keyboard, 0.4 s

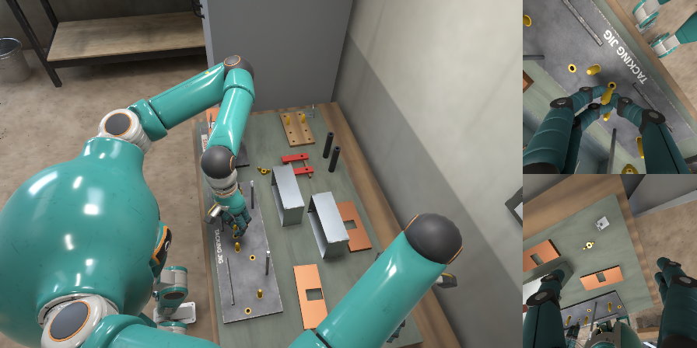R 241 657 218, 0 100 0, -17 0 -99, 126, tips 0 -75 146, 12 74 147, -12 74 147. L -60 787 439, 11 99 -10, -82 15 55, 0, tips 0 7 145, 12 -14 147, -12 -2 144. Base. Camera 854, 1 79 61, 100 -1 0

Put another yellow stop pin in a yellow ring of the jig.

L> a1 f7 w1 k1 l1
